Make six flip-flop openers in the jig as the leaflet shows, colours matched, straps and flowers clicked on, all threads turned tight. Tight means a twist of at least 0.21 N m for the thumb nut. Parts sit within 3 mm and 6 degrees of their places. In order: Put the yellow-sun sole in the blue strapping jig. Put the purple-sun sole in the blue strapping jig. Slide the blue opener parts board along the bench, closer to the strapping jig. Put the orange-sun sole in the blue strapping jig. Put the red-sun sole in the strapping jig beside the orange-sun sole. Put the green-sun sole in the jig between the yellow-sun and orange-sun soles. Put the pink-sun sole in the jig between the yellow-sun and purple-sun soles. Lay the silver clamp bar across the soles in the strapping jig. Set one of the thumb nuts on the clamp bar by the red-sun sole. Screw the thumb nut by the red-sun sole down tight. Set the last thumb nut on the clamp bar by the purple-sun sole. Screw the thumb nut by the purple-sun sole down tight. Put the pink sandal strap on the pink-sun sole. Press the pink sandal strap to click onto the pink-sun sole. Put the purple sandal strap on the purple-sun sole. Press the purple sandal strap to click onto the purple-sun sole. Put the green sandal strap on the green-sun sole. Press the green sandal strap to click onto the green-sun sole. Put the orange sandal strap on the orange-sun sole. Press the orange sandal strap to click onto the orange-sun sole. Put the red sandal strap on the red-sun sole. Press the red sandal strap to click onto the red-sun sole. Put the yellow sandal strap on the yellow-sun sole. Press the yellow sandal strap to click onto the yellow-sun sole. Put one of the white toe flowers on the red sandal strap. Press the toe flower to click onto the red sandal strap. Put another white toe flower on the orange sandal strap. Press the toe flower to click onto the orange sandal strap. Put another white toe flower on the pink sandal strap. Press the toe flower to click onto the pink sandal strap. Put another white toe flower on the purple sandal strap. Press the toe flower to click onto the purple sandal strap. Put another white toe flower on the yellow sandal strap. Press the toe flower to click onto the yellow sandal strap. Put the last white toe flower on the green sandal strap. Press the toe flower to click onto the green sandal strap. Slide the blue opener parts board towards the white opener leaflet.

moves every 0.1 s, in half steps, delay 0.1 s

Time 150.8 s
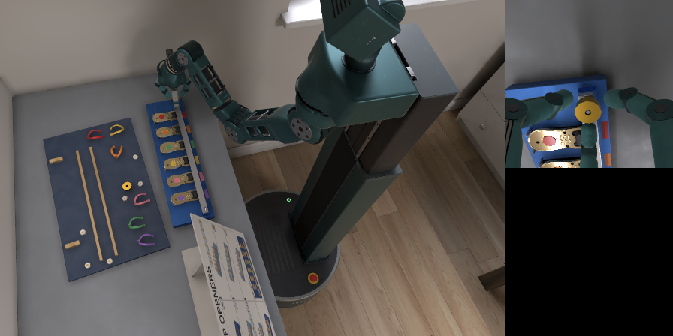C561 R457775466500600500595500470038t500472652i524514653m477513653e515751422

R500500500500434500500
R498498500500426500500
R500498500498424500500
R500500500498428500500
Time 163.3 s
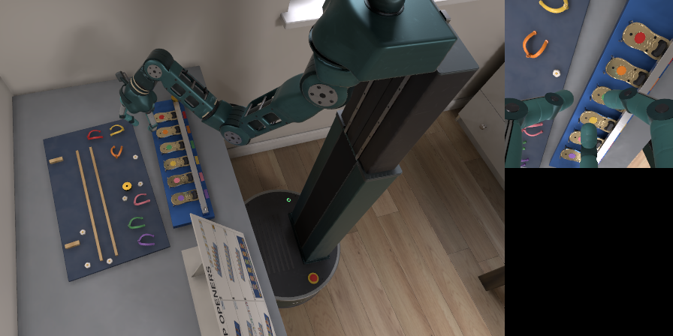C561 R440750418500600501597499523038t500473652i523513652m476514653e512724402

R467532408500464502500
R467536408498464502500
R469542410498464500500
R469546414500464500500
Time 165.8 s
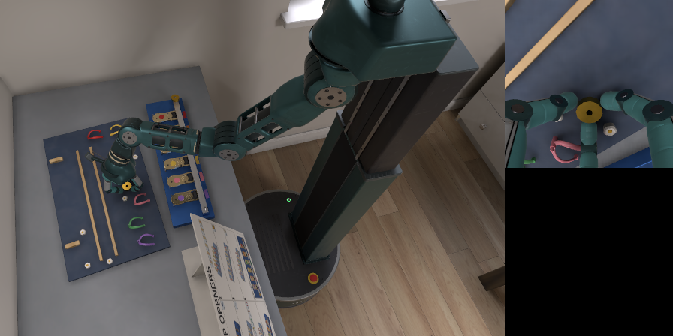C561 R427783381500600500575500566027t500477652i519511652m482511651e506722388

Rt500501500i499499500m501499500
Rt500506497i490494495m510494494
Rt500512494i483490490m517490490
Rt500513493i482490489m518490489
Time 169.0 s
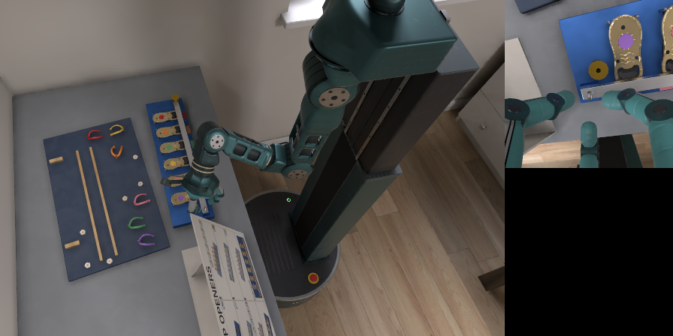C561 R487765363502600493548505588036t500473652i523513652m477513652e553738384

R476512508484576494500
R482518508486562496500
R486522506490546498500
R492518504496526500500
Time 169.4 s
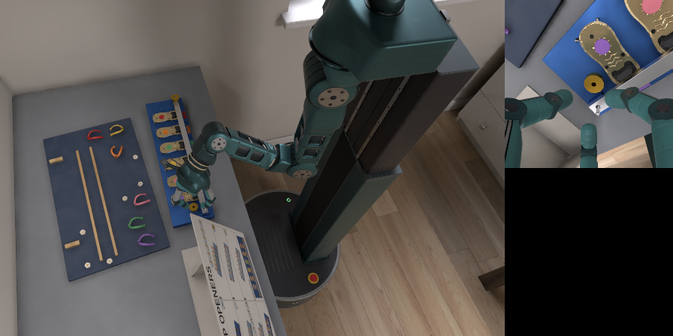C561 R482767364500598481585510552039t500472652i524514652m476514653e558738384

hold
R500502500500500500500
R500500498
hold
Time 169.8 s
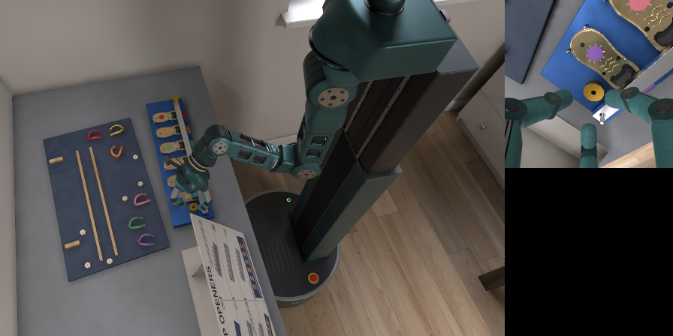C561 R481770364498598479591510541039t500472652i524514652m476514653e560738384

R500510496
R500524496
R502528496
R502524498
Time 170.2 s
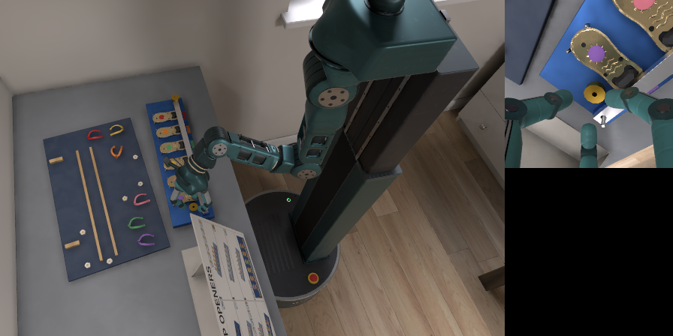C561 R480772364499598479590510542039t500472652i524514652m476514653e560738384

R500514500
R500506500
R498500496
R500500490
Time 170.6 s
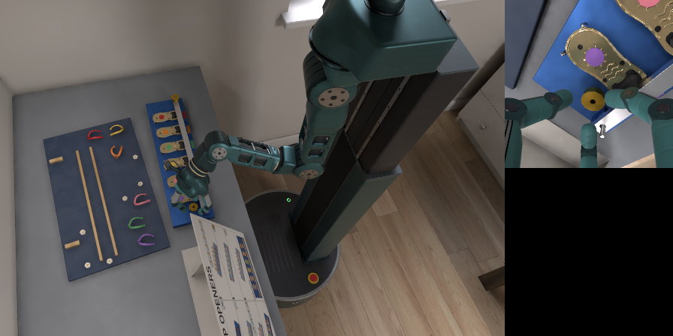C561 R481775363499598479590510542039t500472652i524514652m476514653e561737384

R498502488
R498504488
R498504490
R500502490i500500501
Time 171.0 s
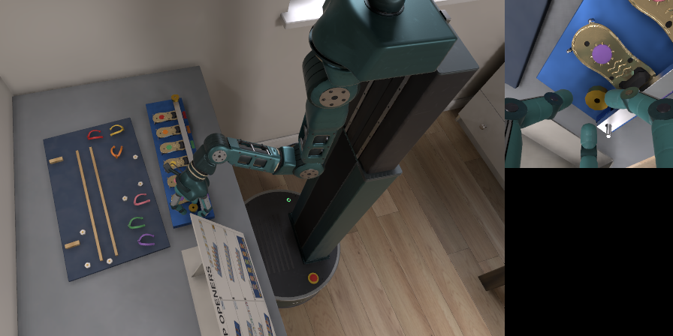C561 R480776361498598479590510542039t500472652i524514652m476514653e561737385

R500502488
R498502486
R498502486i501500501
R498502488
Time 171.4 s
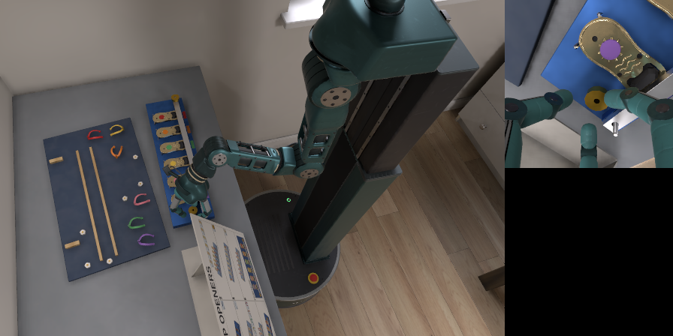C561 R480776359498598480590510542039t500472652i524514652m476514653e561737385

R500504492
R500502496
R500492498
R500480500i501501501
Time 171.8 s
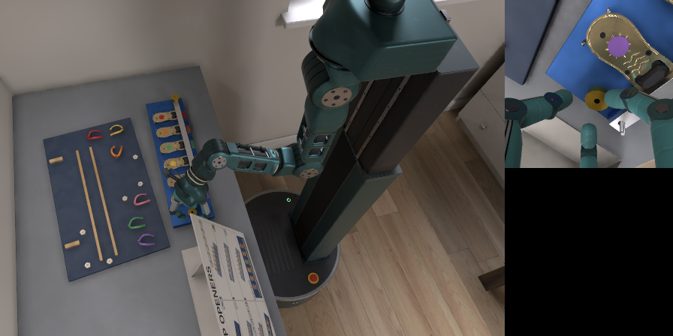C561 R480776357498598480590510542039t500472652i524514652m476514653e560737385

R500474504
R502472508i500500499
R500480506
hold
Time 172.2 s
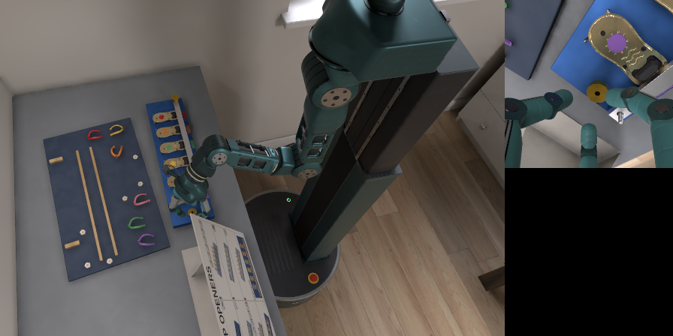C561 R480771358498598479590510542040t500472652i525514653m476514653e559738385

hold
R500500500
Rt500501500i499499500m501500500
R500500502510496500500t500503499i497498499m504498498
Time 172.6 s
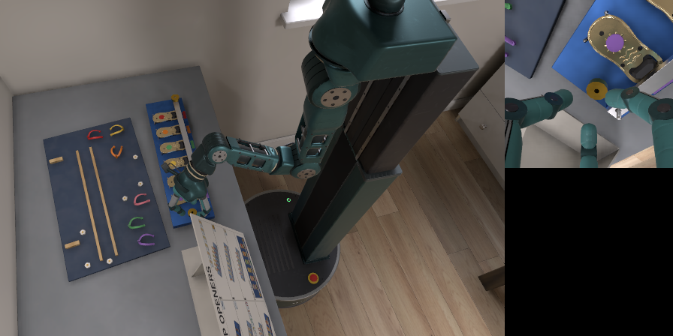C561 R480770358498598479590510542040t500472652i525514652m476514653e559738385

R500502502524492498500t500501500i499500500m501500500
R498504502528490498500
R498508502526490498500
R500506500516494500500
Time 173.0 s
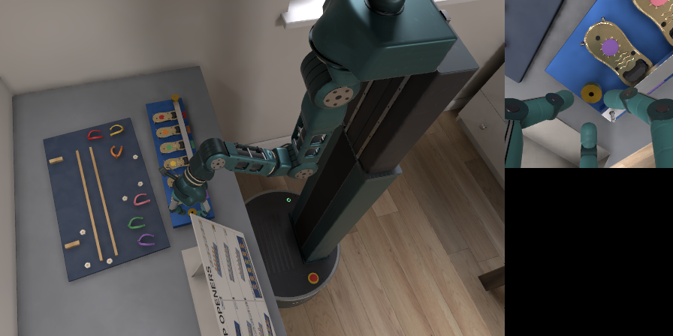C561 R480771359500600494588503548037t500473652i524514652m477513652e556738384

R500502500
R500500502502500500500
hold
hold
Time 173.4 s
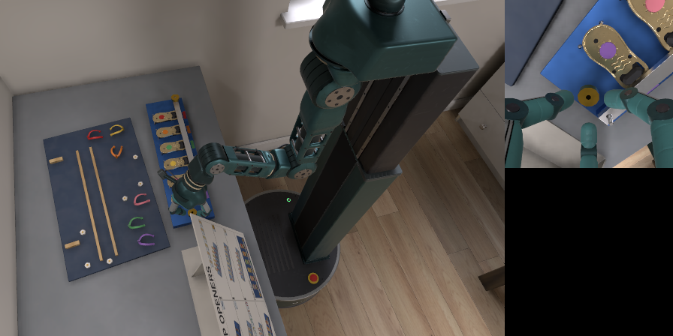C561 R480771360500600500587500549037t500473652i524514652m477513653e555738384

hold
hold
R502518498
R502536498500502498500
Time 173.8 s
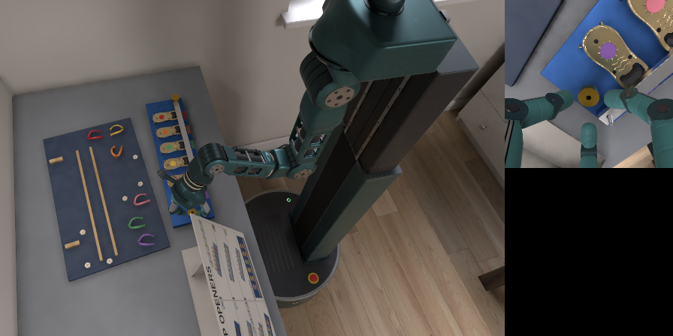C561 R480772360500600500587500549037t500473652i524514652m477513653e555738384

R502542500
R498532500
R498520500
hold
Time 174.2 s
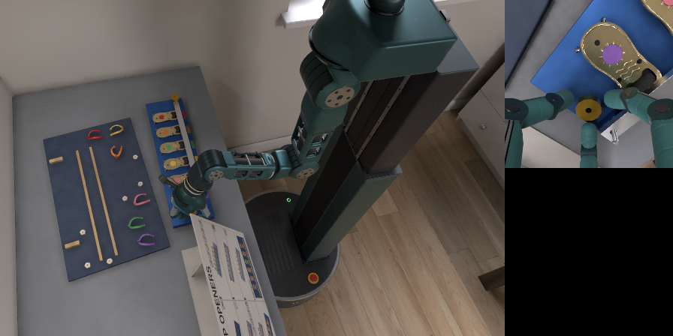C561 R480779359501600500587499548037t500473652i524514652m477513653e556738385

R502500500
Rt500502500i499499500m503499500
Rt500508500i494496500m504497500
Rt500510500i491495500
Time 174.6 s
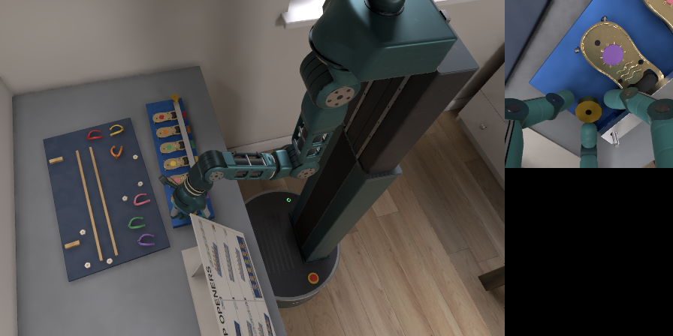C561 R480780359501600500587499548036t500474652i523513652m478513653e557738385

Rt500505500i495497500m505497500
Ri499499500m505497500
Rt500501500m502499500
Rt500508497i491495496m507496496
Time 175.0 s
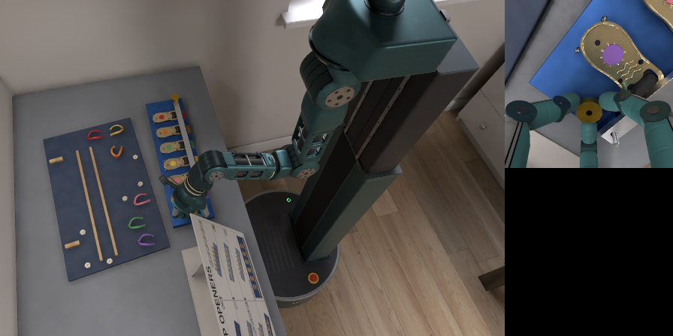C561 R480779359501600500587499548025t500480653i519511653m482510653e557738385

Rt500513495i485491493m512493493
Rt500513494i485491492m513492492
hold
Rm512493494
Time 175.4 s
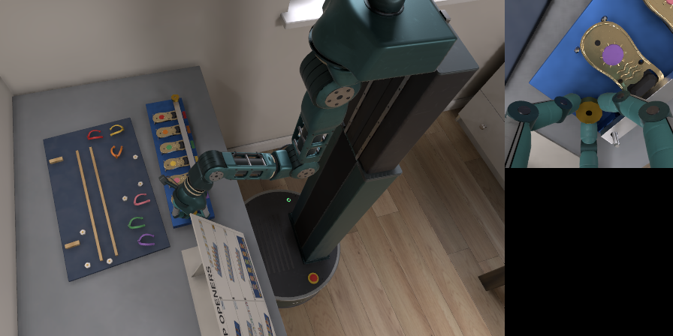C561 R480780359501600500587499548021t500482653i517510652m483510652e557738385

hold
hold
R504472502500492500500
R510446502500480500500
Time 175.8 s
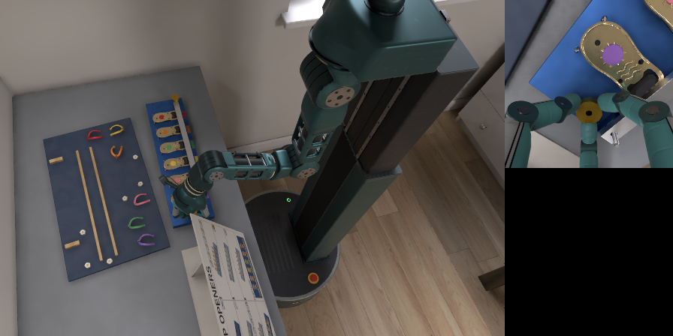C561 R480779359501600500587499549021t500482652i517510652m483510652e557738385

R518440506500454500500t500513494i486491492m513492493
R526452508500432500500t500515493i485490492m515491492
R528464508498422500500t500517492i484489491m517490491
R528474506498422500500t500516492i485491491m518489490
